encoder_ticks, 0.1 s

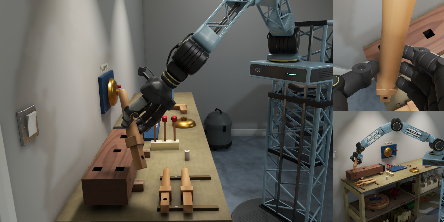R joints -30 59 -15 69 -40 41 -153, 981 192 1137, 51 -44 -74, -82 -51 -26, 30, tips 0 -26 174, 30 22 177, 0 27 178, -30 24 178. Torso joints 720. Camera 1332 1042 1411, -47 -84 -25, -87 50 -2
1706,2721,1877,2832,1589,2511,304,30,0,-26,174,30,22,177,0,27,178,-30,24,178,720

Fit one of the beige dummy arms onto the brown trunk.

1688,2758,1819,2799,1502,2482,282,15,0,1,163,30,9,173,0,7,172,-30,8,172,720
